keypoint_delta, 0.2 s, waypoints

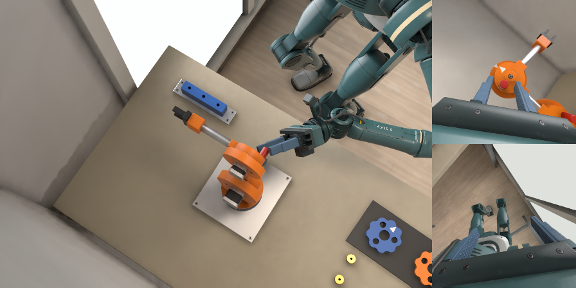R 103 1261 929, 0 100 0, -53 0 85, 110. L 64 1240 338, -85 -33 -40, -46 84 29, 45. Base. Camera 1548, -4 96 27, 100 5 0

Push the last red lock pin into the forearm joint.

R500500500 L541507541493514502506488493 B500500500
